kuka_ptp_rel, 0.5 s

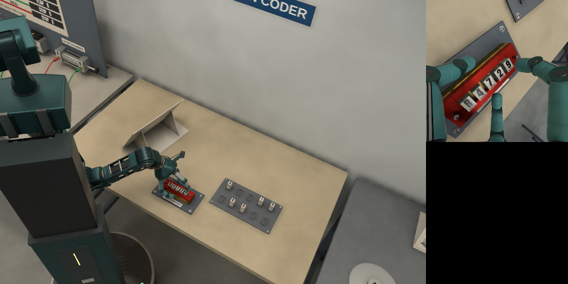R joints 92 2 119 17 -88 93, 38 -414 52, -41 -46 -79, -91 30 30, 67, tips 0 -43 152, 33 19 151, -38 22 152. Torso joints 716. Base. Camera -797 -278 1343, 62 -19 -76, -22 -97 7

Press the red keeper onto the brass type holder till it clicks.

PTP_REL {A1 -0.05, A2 1.36, A3 3.14, A4 -0.03, A5 -4.28, A6 1.37}
GRIP(69.7)
SET_index({index_x 2.4, index_y 1.9, index_z 0.7})
